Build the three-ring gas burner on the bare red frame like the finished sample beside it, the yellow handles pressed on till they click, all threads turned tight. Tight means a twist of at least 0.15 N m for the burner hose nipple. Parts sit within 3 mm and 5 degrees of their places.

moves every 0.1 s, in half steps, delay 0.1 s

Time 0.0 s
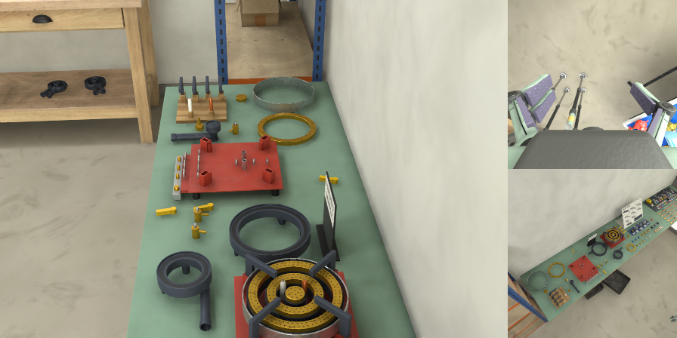C534 R241697531500600500443500418120e168670572

hold
Re502512492
Re504530480
Re508542471
Re507534477
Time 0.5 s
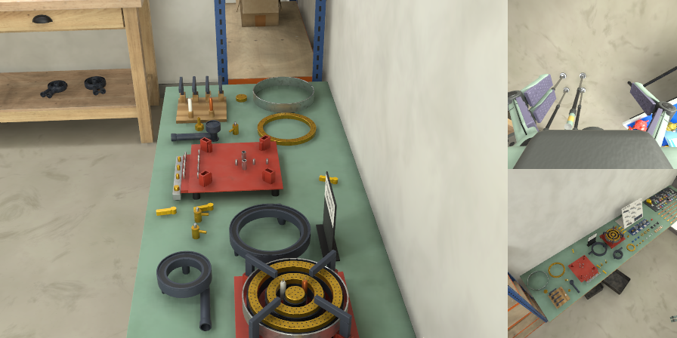C534 R241697531500600500442500418120e168673570

hold
hold
hold
hold
B505501502
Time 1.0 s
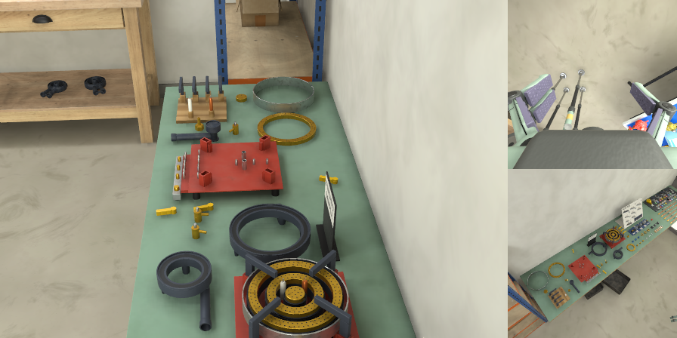C534 R241697531500600500443500418120e169677567

B512502505
B520503508
B527505511
B534506513
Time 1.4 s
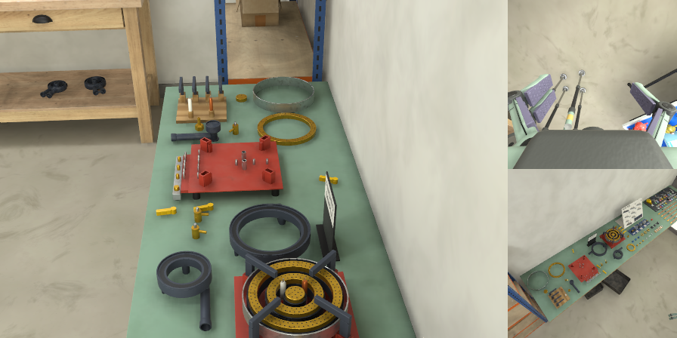C534 R249697530500600500444500417120e174677565

B540508516
B547509519
B553510521
B558511523
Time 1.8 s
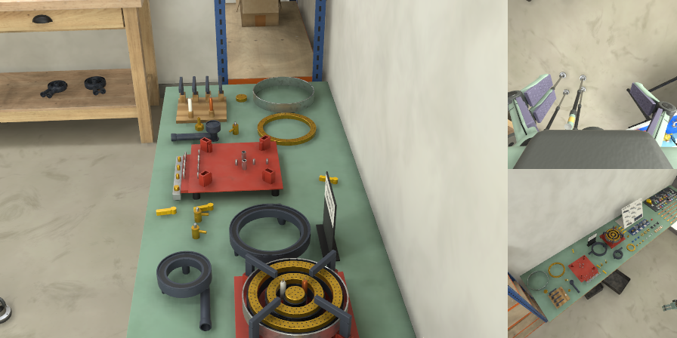C534 R271697527500600500448500415120e194677559

B563512525
B567513527
B569513528
B572514529
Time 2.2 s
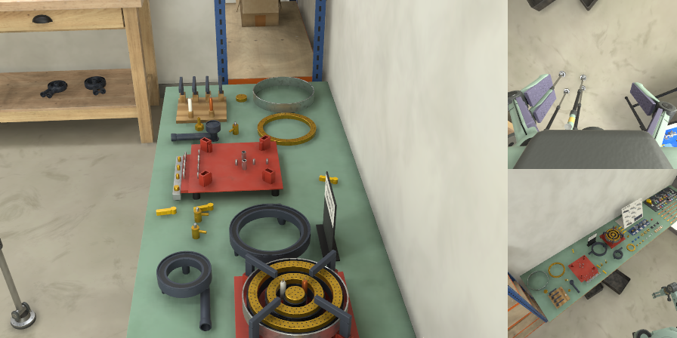C534 R306697524500600500454500411120e225677550

B573514529
B574515530
B574515530
B573515530
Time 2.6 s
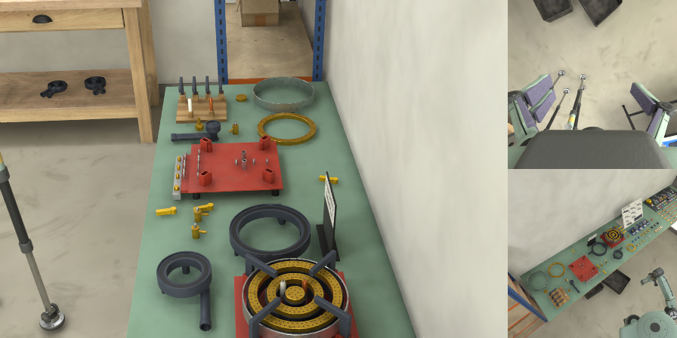C534 R347697524500600500462500407120e264677543

B571514528
B570514528
B567513527
B564512526
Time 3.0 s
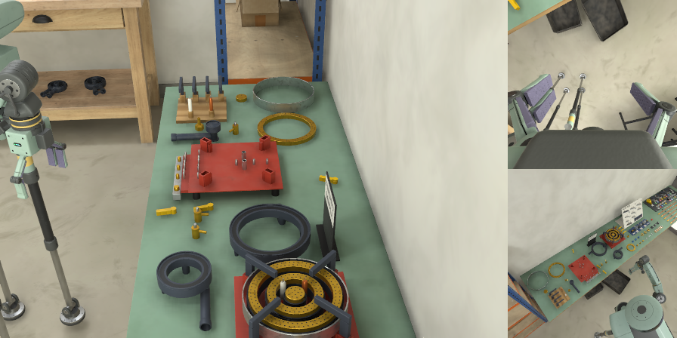C534 R386697527500600500470500405120e302677539

B559511523
B554510521
B547509519
B541508517
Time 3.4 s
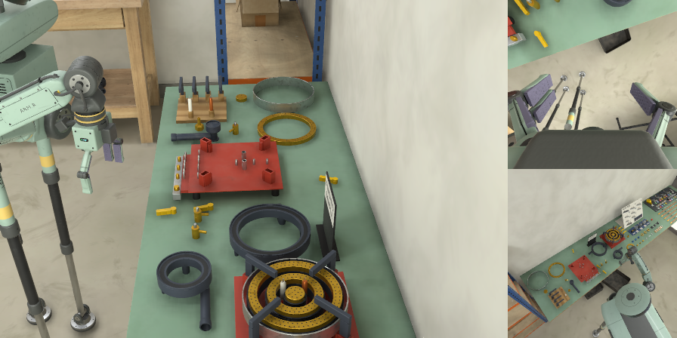C534 R417697532500600500476500403120e333677539

B535507515
B528505511
B521503508
B512502505
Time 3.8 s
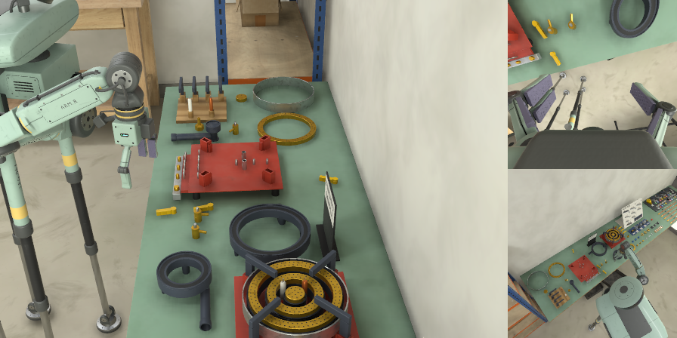C534 R435697536500600500480500402120e353677540

hold
hold
hold
hold
